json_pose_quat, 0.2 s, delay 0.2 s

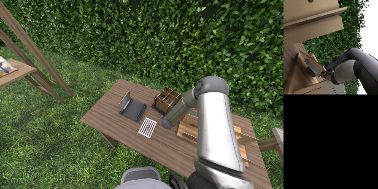R 441 -336 916, 12 -67 -73, 63 -52 58, 0, tips 13 29 104, 20 41 105, 5 41 104, -9 36 47. Base. Camera 129 -10 1497, 66 -6 -75, -9 -100 0
{"arm": {"position": [0.441, -0.336, 0.916], "rotation": [0.360, 0.868, 0.334, -0.072], "gripper": 0.000, "thumb": [0.013, 0.029, 0.104], "index": [0.020, 0.041, 0.105], "middle": [0.005, 0.041, 0.104], "ring": [-0.009, 0.036, 0.047]}, "base": [0.000, 0.000, 0.000]}

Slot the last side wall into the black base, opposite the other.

{"arm": {"position": [0.442, -0.339, 0.933], "rotation": [0.333, 0.875, 0.347, -0.059], "thumb": [0.013, 0.042, 0.100], "index": [0.018, 0.035, 0.102], "middle": [0.004, 0.039, 0.103]}}
